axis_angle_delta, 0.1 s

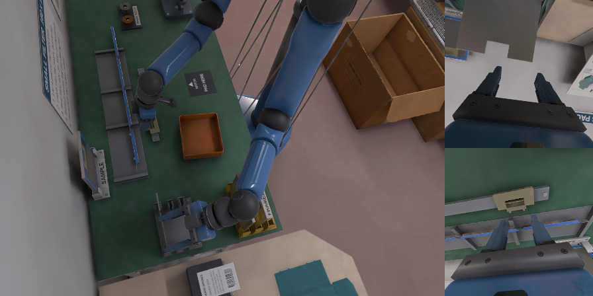R 566 111 57, 22 -1 -97, 6 100 0, 50. L 594 551 221, 86 -7 -50, 8 100 0, 70. Base. Camera 600 696 1082, -24 -35 -90, -93 35 12

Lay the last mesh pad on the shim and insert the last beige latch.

right position: -0.1 -0.1 -0.6; rotation: 0.06 0.17 -0.98 0.1
left position: 0.2 -0.1 -0.6
base: 0.0 0.0 0.0
